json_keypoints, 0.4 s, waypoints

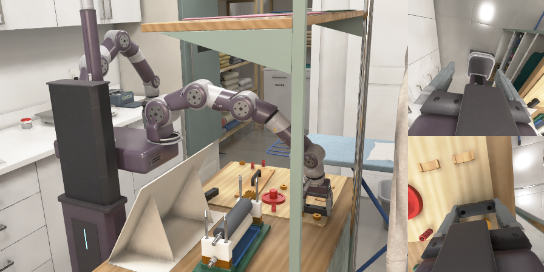R 193 -715 27, 28 -1 -96, 0 -100 1, 79. L 444 134 178, 0 0 -100, 0 -100 0, 94. Base. Camera -1117 -1024 693, 83 47 -28, 48 -88 -5
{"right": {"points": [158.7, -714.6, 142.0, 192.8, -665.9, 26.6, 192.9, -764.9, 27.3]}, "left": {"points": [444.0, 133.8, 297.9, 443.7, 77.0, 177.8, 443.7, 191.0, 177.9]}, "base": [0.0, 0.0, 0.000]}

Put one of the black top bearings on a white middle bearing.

{"right": {"points": [154.0, -704.2, 213.9, 196.4, -666.4, 99.3, 168.1, -750.7, 95.5]}, "left": {"points": [443.8, 133.9, 297.9, 443.7, 77.0, 177.9, 443.7, 191.0, 177.9]}, "base": [0.0, 0.1, 0.000]}
